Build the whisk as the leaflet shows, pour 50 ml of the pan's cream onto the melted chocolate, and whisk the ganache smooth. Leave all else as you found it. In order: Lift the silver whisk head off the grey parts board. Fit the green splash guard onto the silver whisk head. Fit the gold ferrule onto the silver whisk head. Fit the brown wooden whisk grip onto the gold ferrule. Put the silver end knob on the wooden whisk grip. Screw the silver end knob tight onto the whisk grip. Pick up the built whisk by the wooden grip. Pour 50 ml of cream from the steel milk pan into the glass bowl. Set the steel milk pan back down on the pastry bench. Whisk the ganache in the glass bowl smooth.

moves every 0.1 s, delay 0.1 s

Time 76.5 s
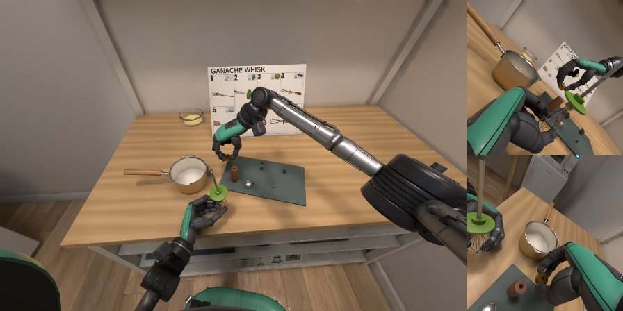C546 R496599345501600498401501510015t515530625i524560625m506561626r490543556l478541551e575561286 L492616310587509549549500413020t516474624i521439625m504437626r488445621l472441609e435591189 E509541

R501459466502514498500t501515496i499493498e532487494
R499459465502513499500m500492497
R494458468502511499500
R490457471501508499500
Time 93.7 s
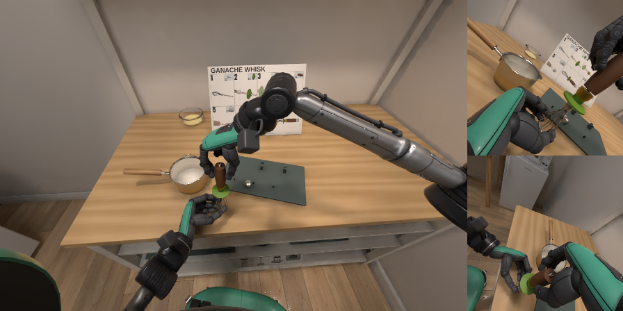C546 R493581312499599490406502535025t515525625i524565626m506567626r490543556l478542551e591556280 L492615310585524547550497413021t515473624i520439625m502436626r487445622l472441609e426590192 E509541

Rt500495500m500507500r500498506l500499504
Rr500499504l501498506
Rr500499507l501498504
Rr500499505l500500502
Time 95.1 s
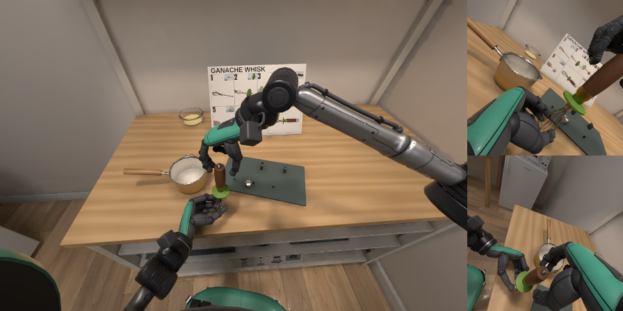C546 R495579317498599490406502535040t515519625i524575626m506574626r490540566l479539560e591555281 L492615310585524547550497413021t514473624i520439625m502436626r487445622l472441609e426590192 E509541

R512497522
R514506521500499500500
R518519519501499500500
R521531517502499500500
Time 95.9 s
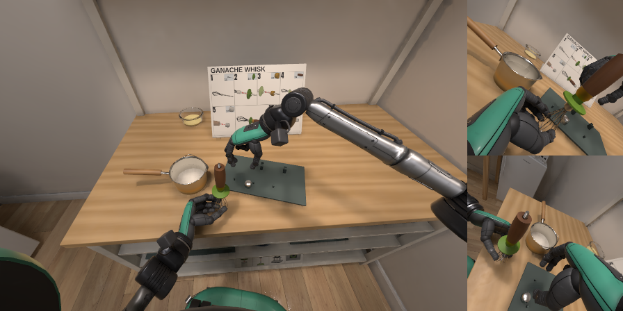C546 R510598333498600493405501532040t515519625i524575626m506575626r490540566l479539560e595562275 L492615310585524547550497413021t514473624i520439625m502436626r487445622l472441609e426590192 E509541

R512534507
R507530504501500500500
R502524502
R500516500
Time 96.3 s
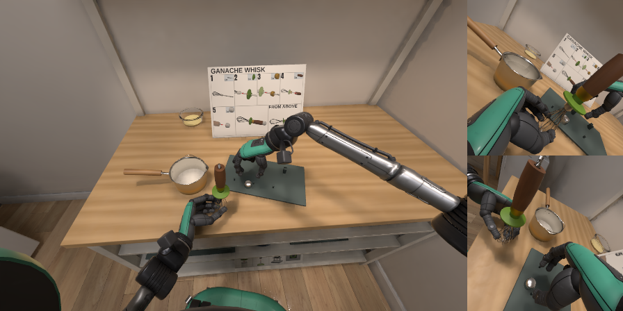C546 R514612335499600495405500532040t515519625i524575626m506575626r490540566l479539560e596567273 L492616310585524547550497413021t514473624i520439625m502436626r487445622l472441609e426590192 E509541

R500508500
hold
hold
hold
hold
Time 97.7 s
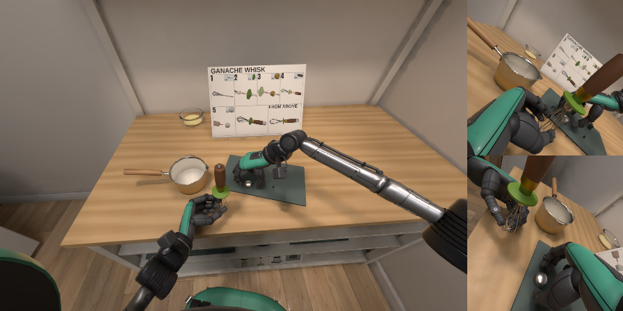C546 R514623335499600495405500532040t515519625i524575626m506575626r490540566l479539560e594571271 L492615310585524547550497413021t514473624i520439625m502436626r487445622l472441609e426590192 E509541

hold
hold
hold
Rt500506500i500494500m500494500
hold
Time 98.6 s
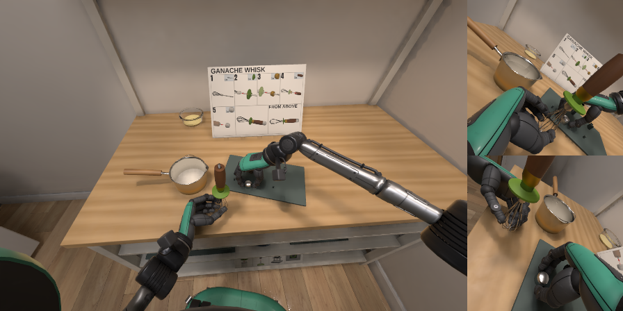C546 R514624335499600495405500532021t515527625i524564626m506565626r490540566l479539560e594571271 L492615310585524547550497413021t514473624i520439625m502436626r487445622l472441609e426590192 E509541

Rt500505500i500493500m500494500
Rt500503499i499497499m500498499
Rt501509497i499496498m500497497r500500498l500500498
Rt501514496i498495498m500495497r500500497l500500497
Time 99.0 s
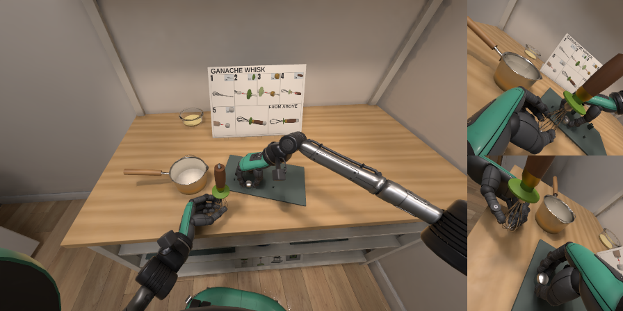C546 R514624335499600495405500532018t515528625i524561626m506563625r490540566l479539559e594571271 L492615310585524547550497413021t514473624i520439625m502436626r487445622l472441609e426590192 E509541

Rt502516495i499493497m500493497r500500497l501500497
Rr500500497l501501497
Rt501514496i499492497m500492497r500500497
Ri498492498r500500497l500500498
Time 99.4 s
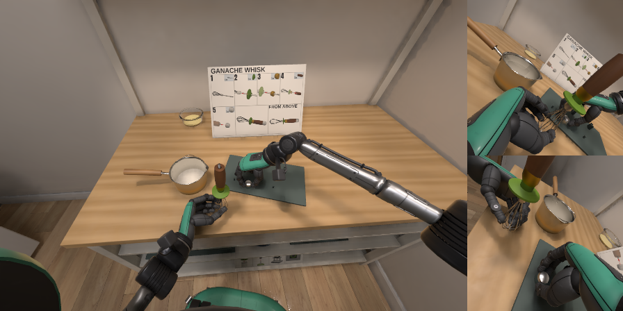C546 R514624335499600495405500532016t515530624i525561625m506563625r490540562l479540556e594571271 L492615310585524547550497413021t514473624i520439625m502436626r487445622l472441609e426590192 E509541

Rr500500497l500500498
R500497500
R500491500r500501497l500501498
R502483502
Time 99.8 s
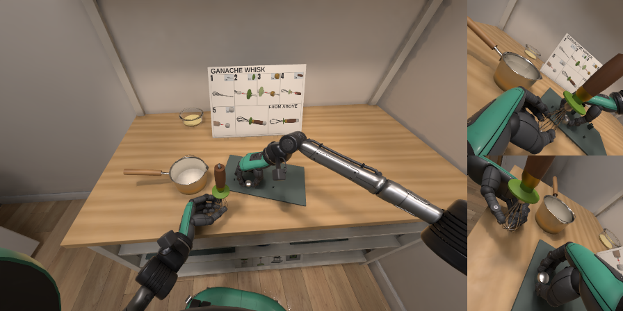C546 R514622335499600495405500532016t515530624i524561626m506563625r491540559l479540553e594571271 L492615310585524547550497413021t514473624i520439625m502436626r487445622l472441609e426590192 E509541

R504474505500501500500
R506466510500502501500r499501499l500501499
R509461514500503500500e504482508
R512458517500503500500e503479510
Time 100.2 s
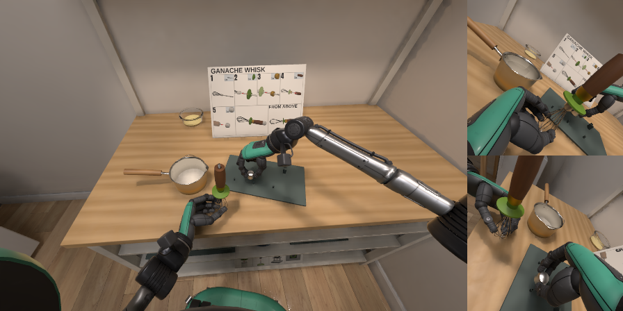C546 R516609339498600495406500535016t515530624i524561626m506563625r490541557l478541552e596565273 L492615310585524547550497413021t514473624i520439625m502436626r487445622l472441609e426590192 E509541

R512456518499503500500r500501499l500501499
R512455517499504500500 L503498502
R513455514500505500500 L508496505500502500500
R515455509500505499500 L514494508500503500500
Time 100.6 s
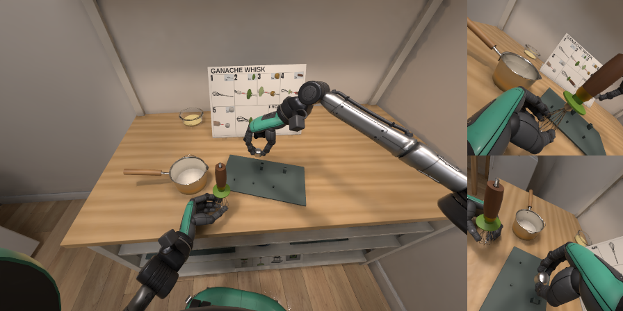C546 R522589346498600495408500540016t515530624i524561626m506563625r490542556l478542551e596557277 L493615311585524546549497413021t514473624i520439625m502436626r487445622l472441609e426591193 E509541

R516454503499506499500 L519492510500504500500
R516454499499507500500 L524489513500505500500
R517454497500508500500e511478498 L528487515501506500500m503517491r500496501
R516454496500508500500e510477498 L530487516501506500500
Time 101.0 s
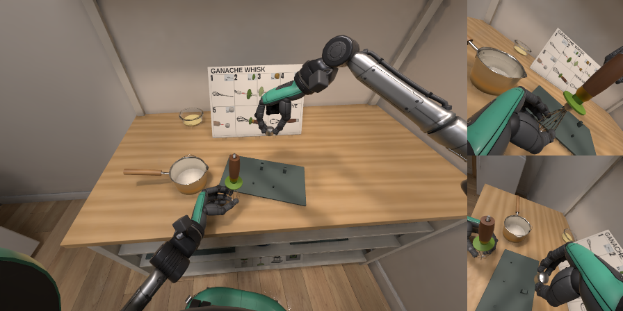C546 R529569346497600495413500549016t515530624i524561626m506563625r490542556l478542551e600548277 L504610316588524540542497409021t514473624i520439625m503436626r487444622l472441609e423597205 E509541

R515456496499507500500e507479498 L530487516500506500500r500498501
R511462494499506500500 L531486517500507500500t502475492i500513496m500516492r500501500
R506471492499504499500 L530486517501507500500
R500483490500503499500 L528487515501506500500e503509540
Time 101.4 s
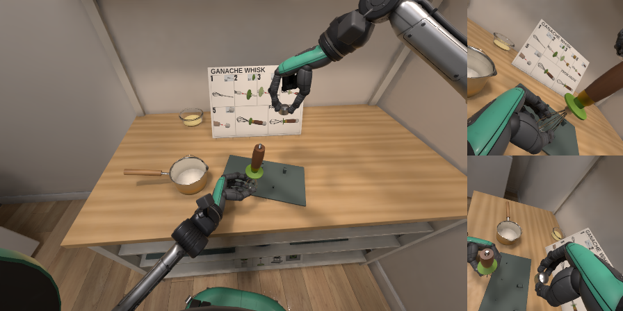C546 R533553343497600494418501557016t515530624i524561626m506563625r490542556l478542551e603541276 L517605323592524531533498406020t512473624i521440625m506436626r487443622l472441609e424603223 E509541

R496492491 L525489514500505500500t504474492i499512496
R496497493 L521491512500504500500
L516491509500504500500
L510494505t505474491r500500501
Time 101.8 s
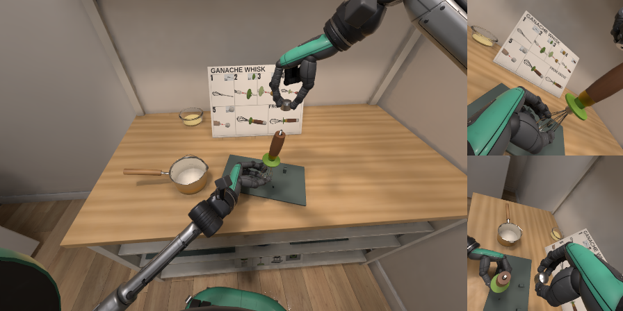C546 R532551340497600495419501558016t515530624i524561626m506563625r490542556l478542551e604540275 L527601328594524525526499404020t512474624i521440625m506437626r487443621l472441609e426605236 E509541

L504497502500501500500
L501499500
hold
Lm498515492r500498501
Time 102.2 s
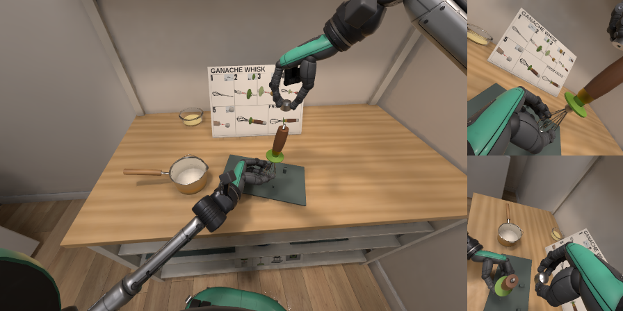C546 R532551341497600494419501558016t515530624i524561626m506563625r490542556l478542551e604540275 L528600328594524524525499403020t514474624i521439625m506437626r487444622l472441609e426605237 E509541

R499499497500500501500
R499499492501500501500
R499499486502500502500
R498499480502500503500
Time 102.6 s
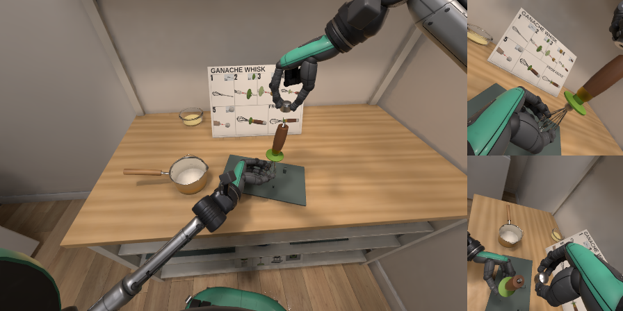C546 R532550337495600496419499558016t515530624i524561626m506563625r490542556l478542551e606541273 L528600328594524524525498403020t515473624i521439625m504437626r487445621l472441609e426605237 E509541

R497500478502500503500
R498501480503500503500
R498502485502500502500
R499502490501500501500
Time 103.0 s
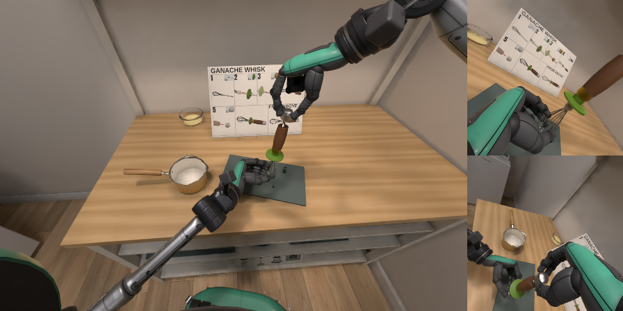C546 R531551329492600500419493558016t515530624i524561626m506563625r490542556l478542551e611544268 L528600328594524524525499403020t515473624i521439625m504437626r487445621l472441609e426605237 E509541

R499502495 Lm501516491
hold
hold
hold
R500499502499500501500
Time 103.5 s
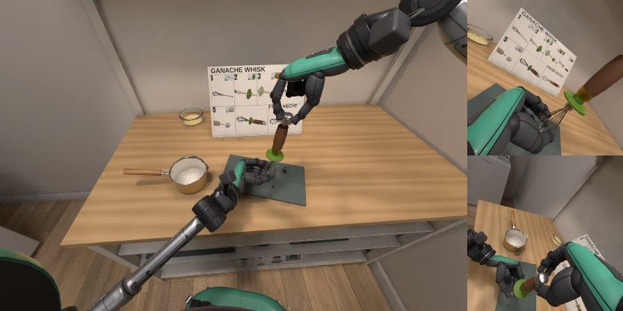C546 R530552328491600500419493558016t515530624i524561626m506563625r490542556l478542551e611544267 L528600328594524524525499403020t515473624i521439625m504437626r487445621l472441609e426605237 E509541

R499500504498500500500t500513496m500493498r500501500
R499500505497500500500
R500500505
R500500503499499500500
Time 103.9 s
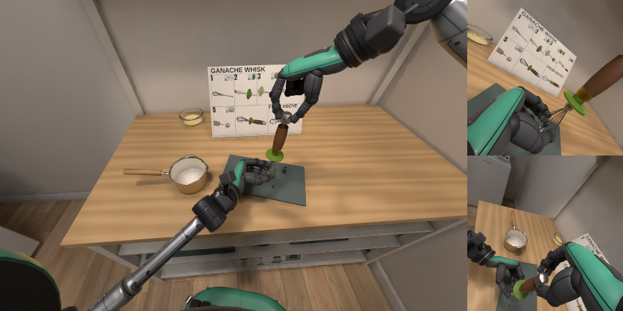C546 R530552330491600497419494558016t514530624i524561626m506563626r490543556l478542551e610544269 L528600328594524524525499403020t515473624i521439625m504437626r487445621l472441609e426605237 E509541

hold
hold
R500500499
R500501499
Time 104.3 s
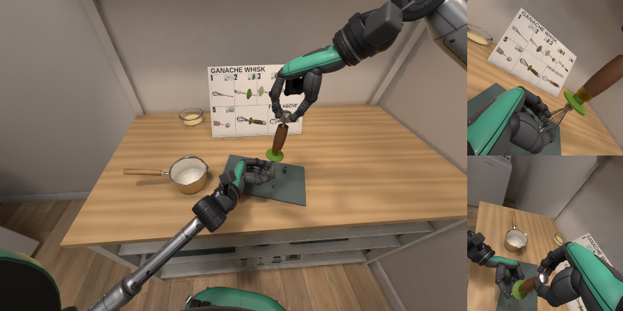C546 R530552330491600496418495558016t514530624i524561626m506563626r490543556l478542551e610544269 L528600328594524524525499403020t515473624i521439625m504437626r487445621l472441609e426605237 E509541

R500503499
R500504499
R500504500
R500504500
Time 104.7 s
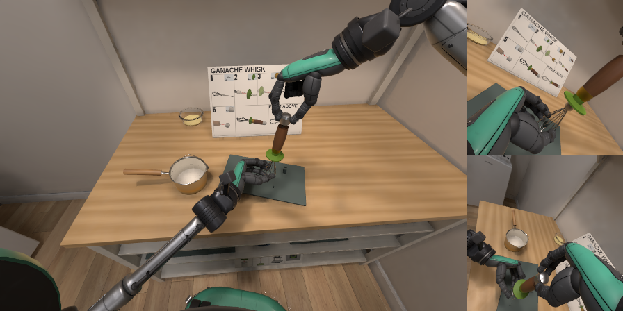C546 R530553330491599496418495558016t514530624i524561626m506563626r490543556l478542551e610545269 L528600328594524524525499403020t515473624i521439625m504437626r487445621l472441609e426605237 E509541

R500505500
R499504500e502498498
R499503500
R500502499
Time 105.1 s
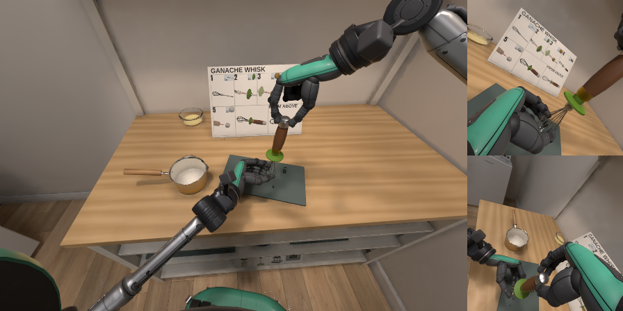C546 R530555330491600496418494558016t514530624i524560626m506563626r490543556l478542551e610545268 L528601329594524524525499403020t515473624i521439625m504437626r487445621l472441609e426605237 E509541

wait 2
R500501500t502514496
hold
Rt503516496i498491497m500491497
R500500500500501497500t503519495i498490497m499490496
R499499500501503494500t503519494i498490496
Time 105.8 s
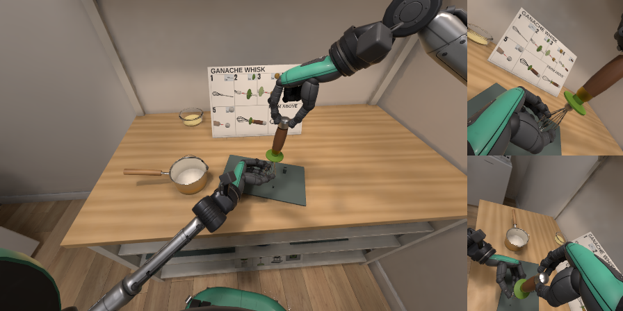C546 R530555330491600496419495558016t515530624i524560626m506562626r490543556l478542551e610544269 L528601328594524524525498403020t515473624i521439625m504437626r487445621l472441609e426605237 E509541

R499500500500515495500
R499500500499529497500
R500500500499541498500
R500500499499548498500
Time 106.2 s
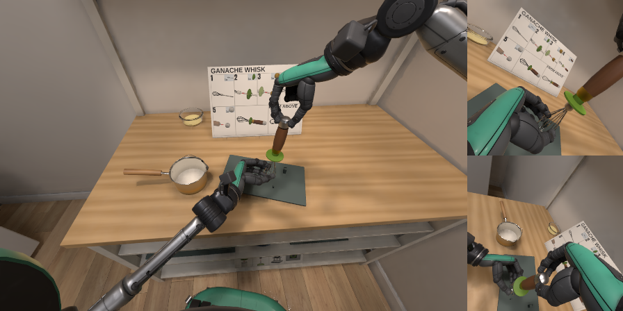C546 R530555330496600497439500580016t515530624i524560625m505562625r490543556l478542551e610541269 L528601328594524524525498403020t515473624i521439625m504437626r487445621l472441609e426605237 E509541

R500500499499551499500
R499500500498551499500
R498500500498551498500e473477524
R499500500498551497500e471459521
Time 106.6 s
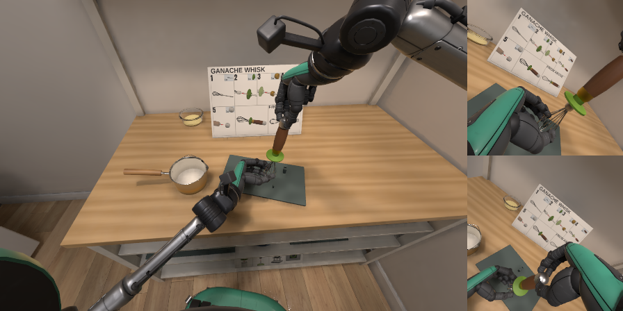C546 R530555330495600497510503599016t515530624i524560625m505562625r490543556l478542551e602534277 L528601329594524524525499403020t515473624i521439625m504437626r487445621l472441609e426605237 E509541

R499500500498551497500e469448516
R500499500498551498500e464447512 Le500499501
R500499499498551498500e460450508
R500500499497551498500e458455504
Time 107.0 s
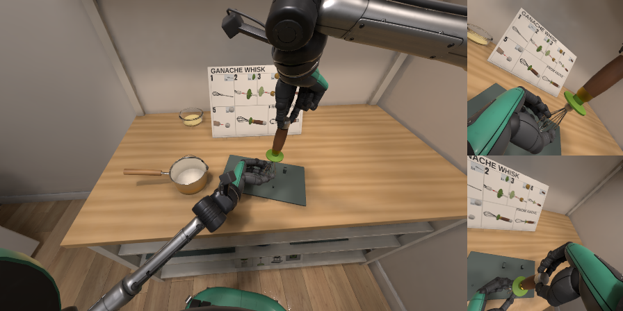C546 R530555330496600498576505564015t515530624i524560625m505562625r490543556l478542551e588513282 L528601329594524524525499403020t515473624i521439625m504437626r487445621l472441609e426605238 E509541

R500500500498551498500e456460501
R500500500498551498500e456466498
R501500500498551498500e456473497
R500500500498550498500e460483497
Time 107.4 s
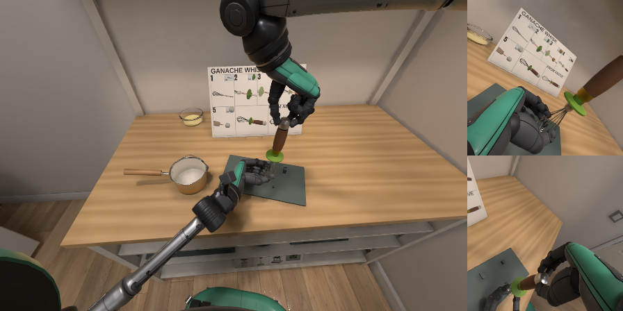C546 R530556330496600498600504493015t515530624i524560625m505562625r490543556l478542551e569498281 L528601329594524524525499403020t515473624i521439625m504436626r487445621l472441609e426605237 E509541

R500499500499544499500e471494501
R500499499499536499500e481500502
R500500499499521500500
hold
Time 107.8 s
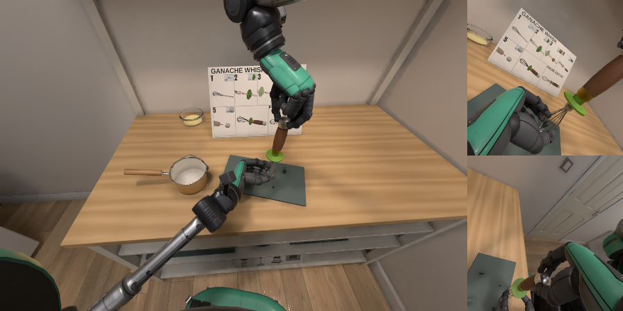C546 R530555330497600498577501437015t515530624i524560625m505562625r490543556l478542551e560496281 L528601328594524524525499403020t515473624i521439625m504437626r487445621l472441609e426605237 E509541

hold
hold
hold
hold
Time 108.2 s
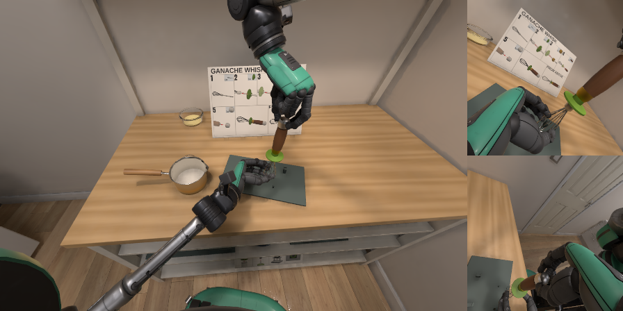C546 R530555330496600498576502435015t515530624i524560625m505562625r490543556l478542551e560496282 L528601329594524524525499403020t515473624i521439625m504437626r487445621l472441609e426605237 E509541

R500500499
hold
R500500499
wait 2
R500501500500499500500t501510498i499495499m500495498
R500502500500496500500t499500500i500499500m500499500
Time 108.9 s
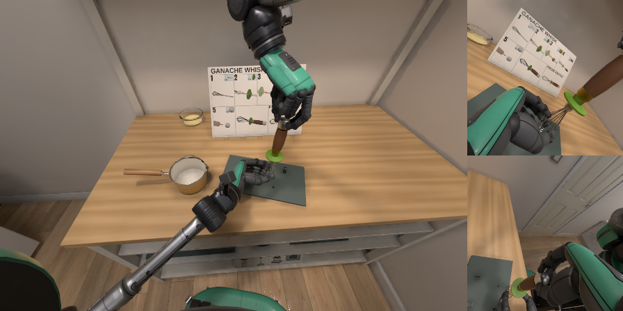C546 R530555330496600498577502436015t515530624i524560625m505562625r490543556l478542551e560496281 L528601329594524524525499403020t515473624i521439625m504436626r487445621l472441609e426605237 E509541

R500502500500494500500t500499500i500501500m500501500
R500501499500493500500t500499500i500502500m500502500
R500500499500490500500t500499500i500502500m500503500
R500500500500485500500t500498500i500503500m500503500e501493495 Lt504475492i499513495
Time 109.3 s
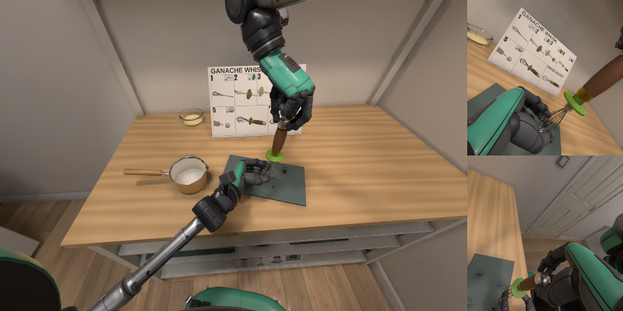C546 R530556330496600498582502443020t515528624i524562626m505564626r490543556l478542551e561495281 L528601329594524524525499403020t515473624i521439625m504436626r487445621l472441609e426605237 E509541

R500500500501476501500t500491500i500510500m500508500r500498503l501498502
R500499500501467501500m501508500r500497504l500499503
R501499499502459501500r500498506l501498506
R501499499502453502500t500499500l500499504e524485484 Lt502475492r500495502
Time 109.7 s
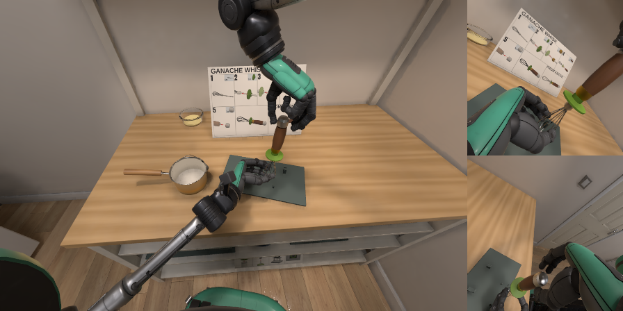C546 R530556330496600497598503481036t514520625i524572626m506572626r490540559l478541553e566491277 L528601329594524524525499403020t516473624i520439625m504437626r487445621l472441609e426605237 E509541

R500499500502450502500
R500499500502449501500r500500502l500500502
R500499500502450501500r500500502e539496481
R500500499501450501500r500500502 Lt501475492r500497502
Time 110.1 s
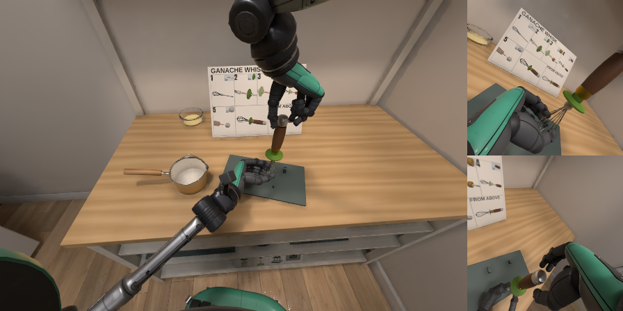C546 R530556330496600498584504554038t514520625i524573626m506573626r490540563l478540557e581487270 L528600328594524524525499403020t516473624i520439625m504437626r487445621l472441609e426605238 E509541

R500500499501450502500r500500502l500500501e545509481
R500500500501449502500
R501500500502449502500e545522481 Lm501516491r500495502
R501501500501450502500l501499501
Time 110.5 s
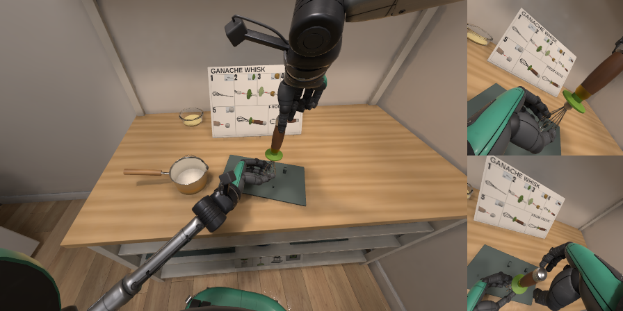C546 R530556330497600497523503597038t514520625i524573626m506574626r490540566l478540559e600493262 L528600329594524524525499403020t516473624i520439625m504437626r487445621l472441609e426605238 E509541

R501500500501451502500
R500500500501451503500e527530492 Lr500497501
R500500501501452503500
R500500501501454503500e514542509
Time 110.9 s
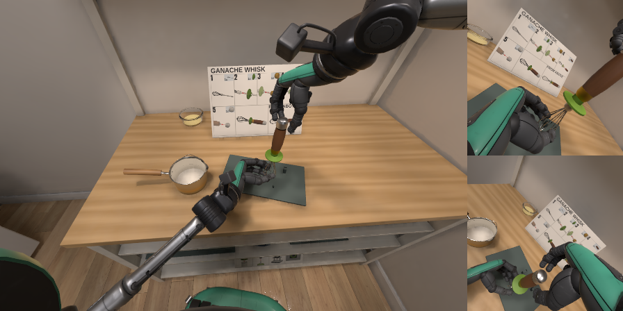C546 R530556330497600498450501587038t514520625i524573626m506574626r490540566l479539560e611506259 L528600329594524524525499403020t515473624i520439625m506437626r488444621l472441609e426605238 E509541

R501500501500453502500e507547517 Lr500499501
R502501501500451502500
R500501500500449503500
R499500500500448503500e479515527
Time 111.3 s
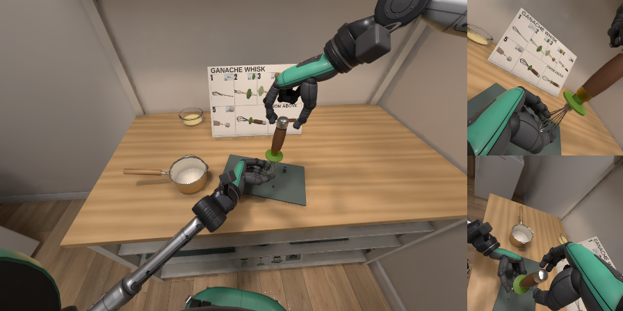C546 R530555330497600499406498533038t514520625i524573626m506574626r490540566l479539560e611521267 L528600328594524524525498403020t515473624i520439625m506437626r487445621l472441609e426605237 E509541

R499500500500448502500 Li500512496r500497501
R499499500501449501500
R499501499501449501500e460504531
R499500499500449501500e456497528 Lm499517490r500499501
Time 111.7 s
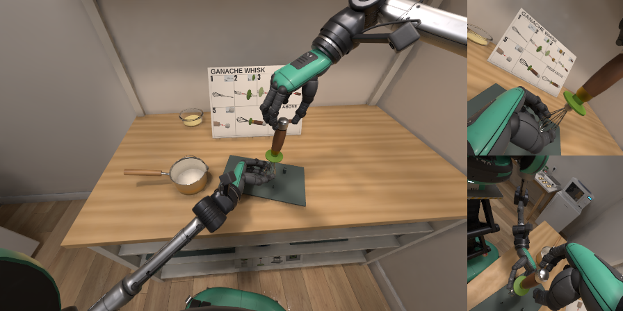C546 R530556330496600499409496458038t514520625i524573626m506574626r490540566l479539560e597525280 L528601329594524524525499403020t515473624i520439625m506437626r487444621l472441609e426605238 E509541

R499500500500453501500e457494523
R499500500500460500500
R500498499500474500500
R500499499499489499500 Lr500497502
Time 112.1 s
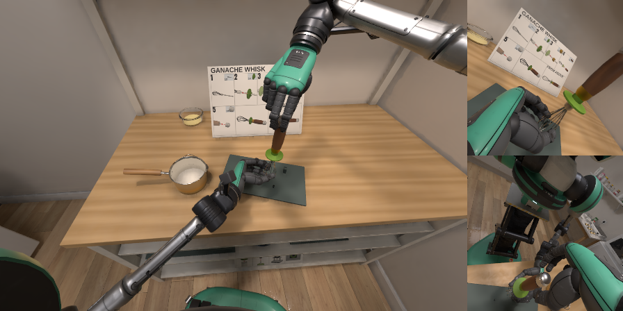C546 R530556330495600498453496412038t514520625i524573626m506574626r490540566l479539560e583523287 L528600328594524524525498403020t516474624i520439625m504437626r487445621l472441609e426605237 E509541

hold
hold
hold
Lr500496502
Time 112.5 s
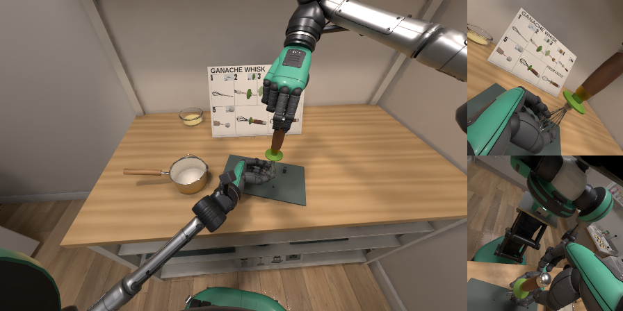C546 R530556330496600497457496410038t514520625i524573626m506574626r490540566l479539560e581523287 L528600328594524524525498403020t516474624i520439625m504437626r487445621l472441609e426605237 E509541

hold
R500499500
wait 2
R498499500t501502500i500498500m500498500
R496499501t501506500i500494500m500494500
hold
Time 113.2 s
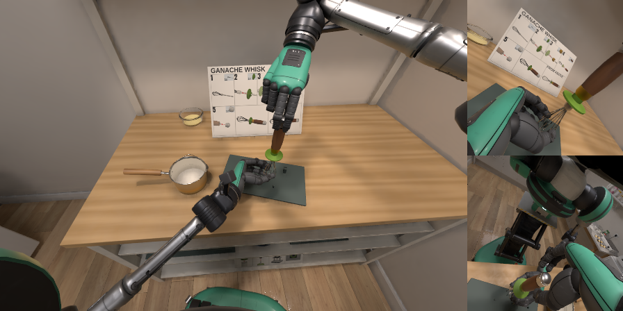C546 R529556330496600497457496410036t515521625i524572626m506572626r490540566l479539560e580523288 L528600328594524524525499403020t515474624i520439625m504437626r487445621l472441609e426605238 E509541

R498500500t500505500i499494500m500494500
Rt500505500i499494500m500494500 Lt501474492m500516491
Rt500505500i500494500m500494500
Rt500505500i500494500m500494500
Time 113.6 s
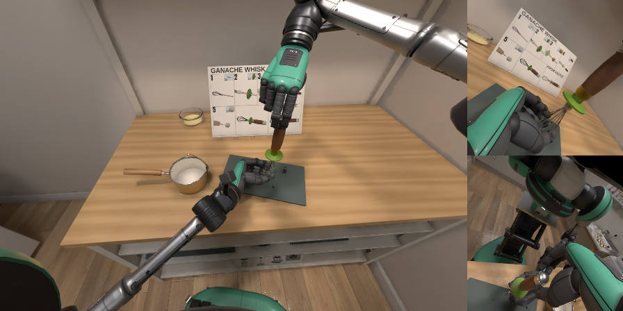C546 R529556330496600497457496410021t515528625i523564626m506564626r490540566l479539560e580523288 L528600328594524524525499403020t515474624i520439625m504437626r487445621l472441609e426605238 E509541

Rt500501499i500498499m500498499
Rt500509498i499496499m500496498r500500499l500500499
Rt501517495i499494498m500493497r500500497l500500497
Rt502522493i499491497m500491496
Rt502520493m500490495r500500497l501500497 Lt500474491
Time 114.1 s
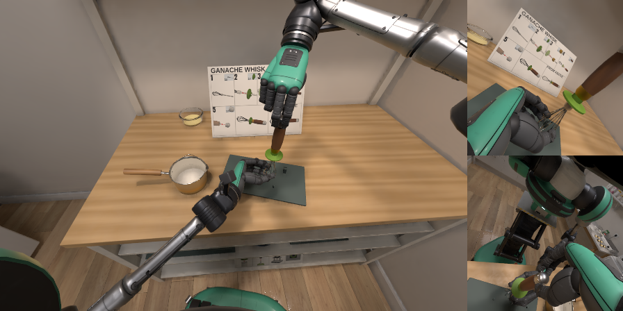C546 R529556330496600497457496410017t515530624i524561626m506562626r490540564l479539558e580523288 L528600328594524524525499403020t515474624i520439625m504437626r487445621l472441609e426605238 E509541

Rt502520493i498489496m499489495r500500497l501501497
Rr500500497
R500499499500502500500r500500497l500500498
R500499499500515500500m500489496r500500497l500500498
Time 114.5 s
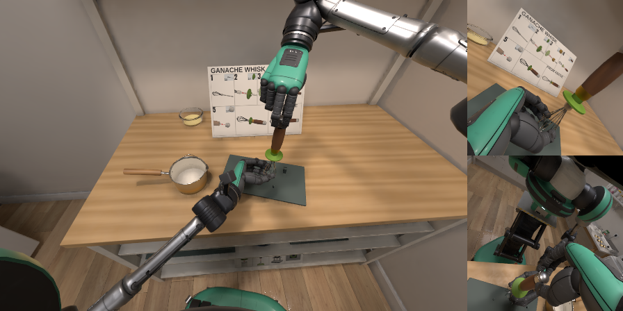C546 R529556330496600497456496410016t516530624i524561625m505562625r490540560l479540554e580523288 L528600328594524524525499403020t515473624i520439625m504437626r487445622l472441609e426605237 E509541

R500499500500531499500e529499487
R501500500499543499500
R501499499499550499500r500501499l500501499e544498476
R501500499498553499500
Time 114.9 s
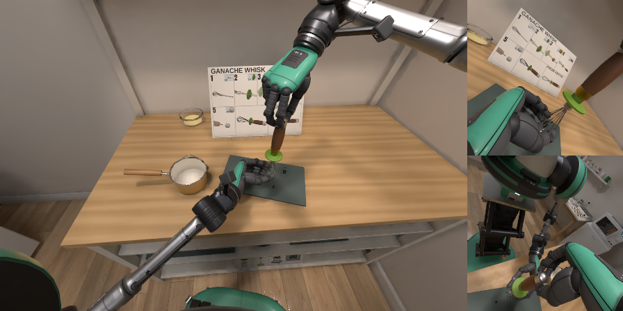C546 R529556331497600498414497449016t515530624i524560625m506562626r491540558l479540552e595523281 L528600328594524524525498403020t515473624i520439625m504437626r487445622l472441609e426605238 E509541

R500499499498554499500e541492467
R500499500499555499500r499501499l500501499
R500500499499554499500
R500500499499553499500e519479471
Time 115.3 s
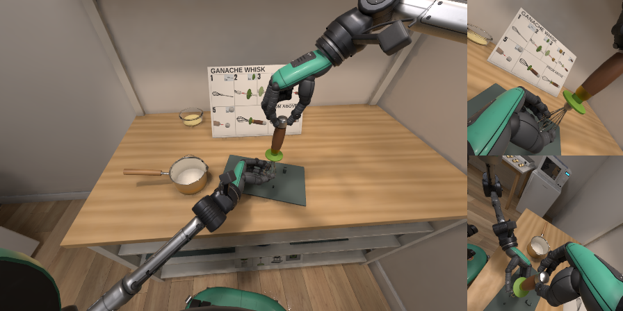C546 R529556331497600497404498527016t515530624i524560625m506562626r490541557l478541551e610519268 L528601328594524524525499403020t515473624i520439625m504437626r487445622l472441609e426605238 E509541

R500499500499552499500r500501499e509468475
R500500500499551499500
R500500499499550498500e492466489
R500500499499550498500
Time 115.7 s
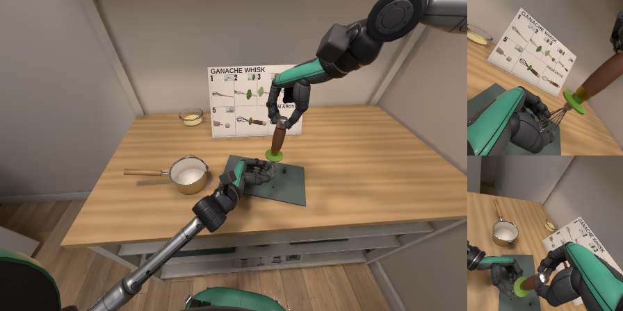C546 R529556330496600497449501586016t515530624i524560625m506562625r490542556l478542551e611506260 L528601329594524524525499403020t515473624i520439625m504437626r487445622l472441609e426605238 E509541

R500499500499551498500e474466504 Lt500474491
R500499501499552498500 Li501511497
R500500501499553497500e458470515
R500499501499554497500
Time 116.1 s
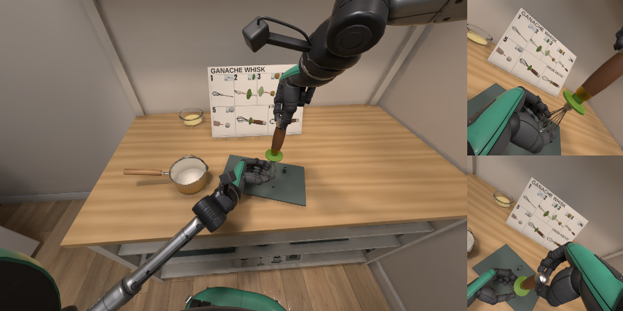C546 R529556330495600497522504597016t515530624i524560625m506562625r490542556l478542551e597492263 L528600328594524524525499403021t515473624i521439625m503436626r487444622l472441609e426605238 E509541

R500499500498554497500e449480519
R500499500498554497500
R500499500498554497500
R500500499498554498500e456502519
